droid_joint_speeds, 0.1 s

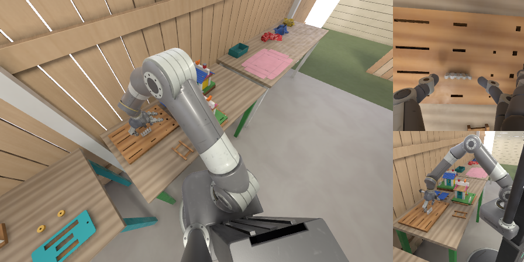R joints -32 39 10 99 -27 37 99, 550 387 89, 19 10 -98, 56 -83 3, 90, tips 0 -58 176, 30 125 157, 0 56 178, -30 125 157. Torso joints 798. Base. Camera 8 143 813, 53 -11 -84, -20 -98 0

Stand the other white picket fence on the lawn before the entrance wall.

[-0.01, 0.04, -0.02, 0.00, 0.00, -0.05, 0.02, 0.41, 0.000, 0.000, 0.000, 0.000, 0.000, 0.000, 0.000, 0.000, 0.000, 0.000, 0.000, 0.000, 0.000, 0.000, 0.000, 0.00]
